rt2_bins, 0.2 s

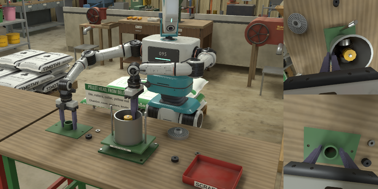R 542 -418 21, 0 0 -100, -5 100 0, 76. L 491 8 164, 0 -1 -100, 100 6 0, 7. Base. Camera 1768 793 879, -80 -47 -37, -50 87 -1

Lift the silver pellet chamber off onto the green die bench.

0 128 128 128 128 128 128 104 128 128 130 128 128 128 255 128 128 128
